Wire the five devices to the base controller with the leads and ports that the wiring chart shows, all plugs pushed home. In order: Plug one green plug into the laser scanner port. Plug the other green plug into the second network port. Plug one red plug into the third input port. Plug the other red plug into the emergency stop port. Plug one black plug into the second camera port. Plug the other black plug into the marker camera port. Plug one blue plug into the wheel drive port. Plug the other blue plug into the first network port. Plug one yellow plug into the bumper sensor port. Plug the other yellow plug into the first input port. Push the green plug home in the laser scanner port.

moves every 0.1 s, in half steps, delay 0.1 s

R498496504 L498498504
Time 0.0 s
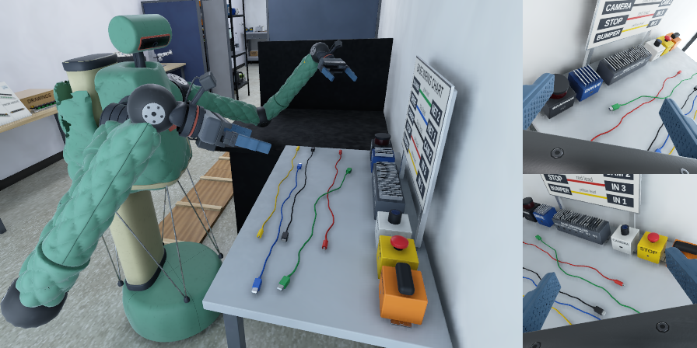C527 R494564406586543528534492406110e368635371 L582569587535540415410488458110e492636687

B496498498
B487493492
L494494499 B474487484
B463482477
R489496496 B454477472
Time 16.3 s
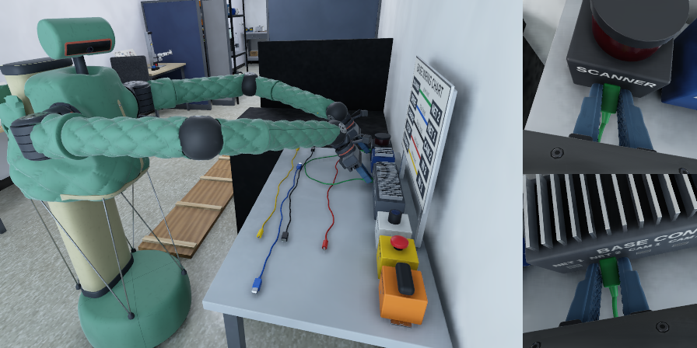C527 R590642499560578483473500404025e453570437 L608642563563576482473500404026e477581655

R494494499 L494494499
R488486500 L488488500
R480474503 L479476505
R468460501501502498500 L468460508500496500500
R456452492500508500500 L461454508500490500500
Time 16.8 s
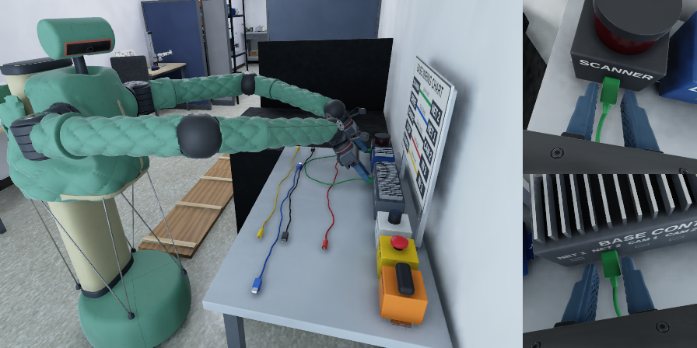C527 R586638500560578483473500404025e452567434 L604638564563576483474500403025e475579658

R457462474500520500500 L467464507502482501500
R461480458500528500503 L477478505502474501503
R466494445500534500500 L485492503500468500500e515496472
R467496441500538500500 L487496502500464500500
R466496442499538502500e502500505 L486496504500462500500
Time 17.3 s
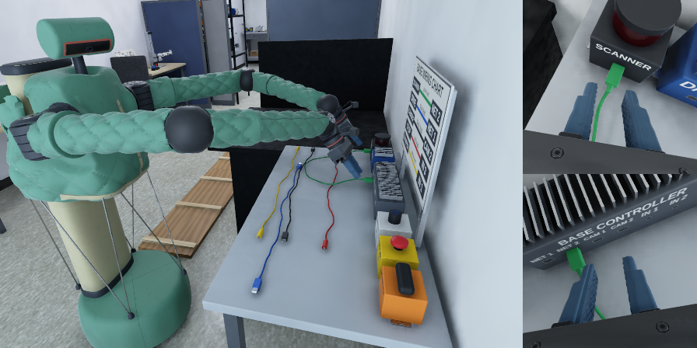C527 R576633489555578468449500414028e449561428 L598633566565576499499500400028e475576658

R464494441497538501500 L484494505500462500500
R464494441498538499500 L484492505502462501500
R464496441500538500500 L485492503502464501500
R464496441500538500500 L486494501501464498500
R464496441499538502500 L485496503500464500500
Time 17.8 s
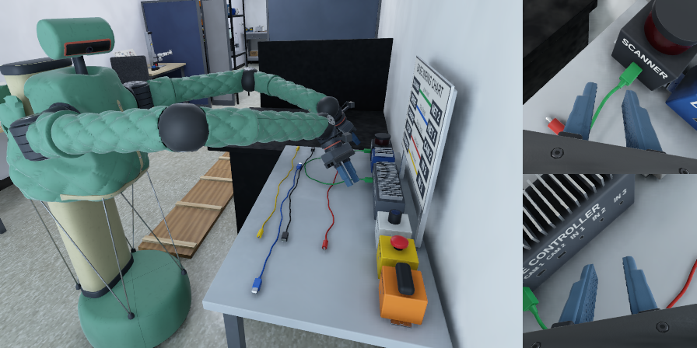C527 R567632474540577451423500436028e447559424 L595633567562576521532500405028e478575652

R464496441497538501500 L482496504502462501500
R463496443498538499500 L483494502502462501500
R462494445500536500500 L482494499500464500500e521506450
R461494442500538500500 L483494502500462500500e518504451
R463496443500538500500e504514502 L481494501500462500500e522506448
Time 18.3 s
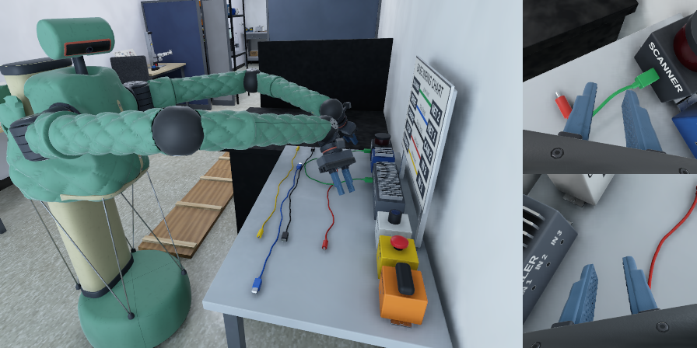C527 R558632458522577440406500466028e445560419 L591632568551576540562499422028e482575643

R462498445500538500500 L481496501502462501500
R462492445498538499500 L480494503502462501500
R459502441499538502500 L478498502502464501500
R460504437499538502500 L481494501501464498500
R455508432500538500500 L480496498501464498500
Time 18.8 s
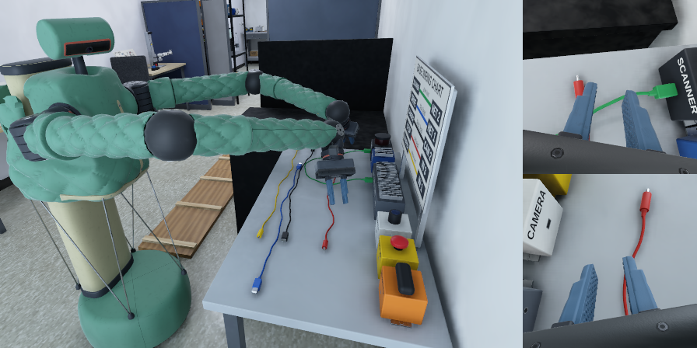C527 R548632443499577436400500501028e442560413 L586632568534576555585500447028e485576635

R452514430500536500500 L475506500500464500500
R452516430500534500500 L468514496500466500500
R464514448500526500500e500512496 L470518497500474500500
R475508466500518500500e508494511 L474516497500482500500e509510471
R486498483498510499500e511496517 L484510500500490500500e508500473
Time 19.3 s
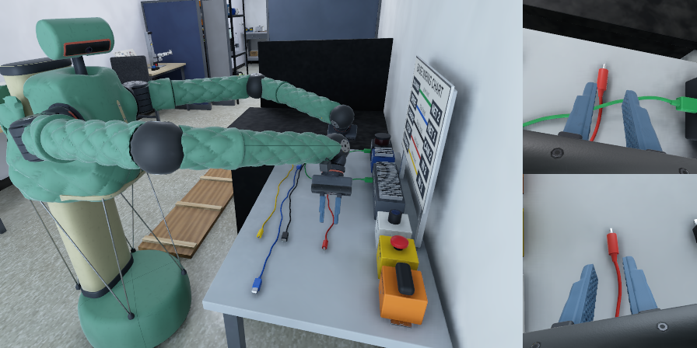C527 R539637428483577438404500527028e438561405 L580636568519576562596500471028e486578630

Re514512517
L496496498
hold
hold
hold
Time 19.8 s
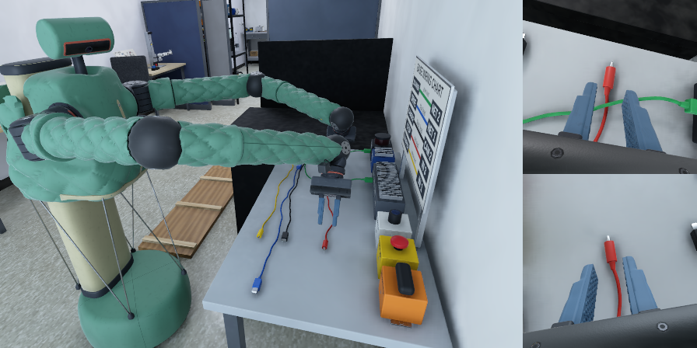C527 R538637427482576438404500528028e438560405 L579637568518576562596500473028e486577630

hold
R497498501 L497496501
R497498501
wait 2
R496506491 L500504504
R494516483500502500500 L502514513500498500500
R492528473500504500500 L505526523
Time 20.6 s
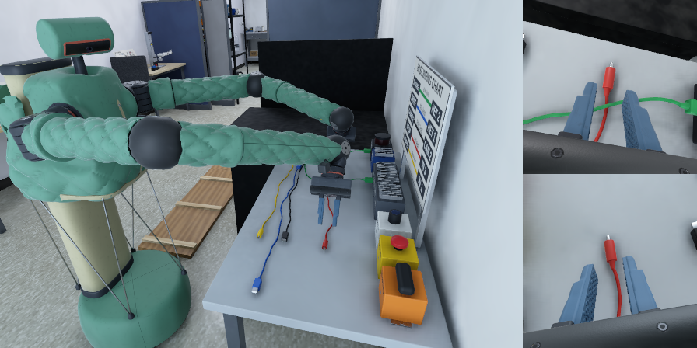C527 R538638427482576438404500528028e437561405 L579638569518576562596500473028e486578630

R491534467 L507534529500498500500
R490536469502502501500 L507532529
R490528476 L504526523500498500500
R493516484 L501514514
R494506490 L498506508
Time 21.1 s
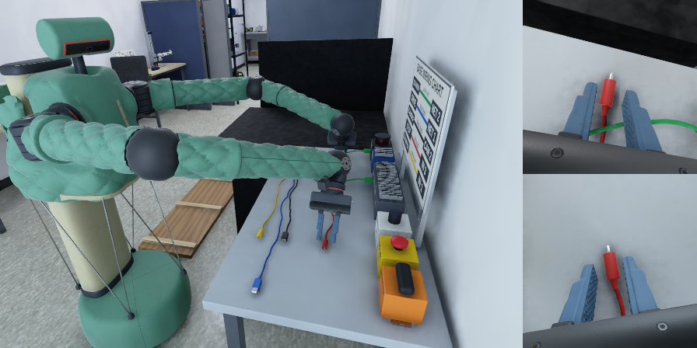C527 R536647419480577439405500530028e436565401 L582647576516576563597500475028e486582633

hold
hold
R498498499500500500472 L499496497500500500472
hold
hold
